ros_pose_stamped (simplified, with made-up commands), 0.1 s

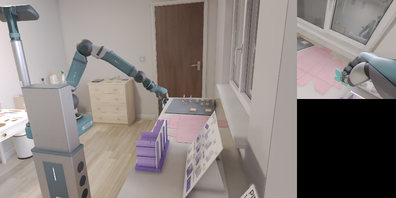R 325 -526 272, 34 -6 -94, 2 -100 7, 0, tips 14 39 124, 20 52 125, 4 53 125. Base. Camera -949 -821 669, 92 29 -28, 28 -96 -5
pose: {position: {x: 0.3255, y: -0.5263, z: 0.2724}, orientation: {x: 0.984, y: 0.017, z: 0.174, w: 0.031}}
gripper: {position: 0.0000}
thumb: {thumb_x: 0.0144, thumb_y: 0.0389, thumb_z: 0.1241}
index: {index_x: 0.0204, index_y: 0.0522, index_z: 0.1251}
middle: {middle_x: 0.0038, middle_y: 0.0527, middle_z: 0.1251}
base: {forward: 0.0000, left: 0.0000, turn_left: 0.000}

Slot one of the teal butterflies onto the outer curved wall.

pose: {position: {x: 0.3264, y: -0.5263, z: 0.2720}, orientation: {x: 0.984, y: 0.016, z: 0.173, w: 0.031}}
thumb: {thumb_x: 0.0150, thumb_y: 0.0490, thumb_z: 0.1209}
index: {index_x: 0.0200, index_y: 0.0449, index_z: 0.1223}
middle: {middle_x: 0.0041, middle_y: 0.0500, middle_z: 0.1238}
base: {forward: -0.0346, left: 0.0000, turn_left: -0.001}
